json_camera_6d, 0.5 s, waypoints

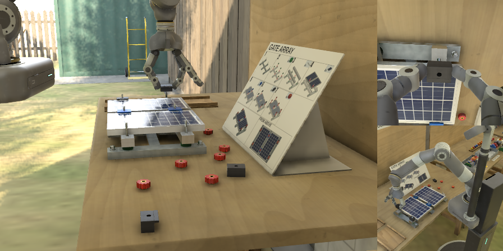R -76 -146 1499, 1 97 24, 99 -5 16, 37, tips 0 -32 176, 30 111 168, 0 28 178, -30 111 168. Base. Camera 348, -1 -97 -25
{"arm": {"position": [-0.076, -0.146, 1.499], "rotation": [-0.165, -0.240, 0.957, 0.986, -0.047, 0.158], "gripper": 0.037, "thumb": [0.000, -0.032, 0.176], "index": [0.030, 0.111, 0.168], "middle": [0.000, 0.028, 0.178], "ring": [-0.030, 0.111, 0.168]}, "base": [0.000, 0.000, 0.000]}

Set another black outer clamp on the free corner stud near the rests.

{"arm": {"position": [-0.075, -0.115, 1.507], "rotation": [-0.165, -0.241, 0.956, 0.986, -0.049, 0.158], "gripper": 0.022, "thumb": [0.000, -0.029, 0.175], "index": [0.030, 0.110, 0.168], "middle": [0.000, 0.023, 0.177], "ring": [-0.030, 0.117, 0.163]}, "base": [0.000, 0.000, 0.000]}
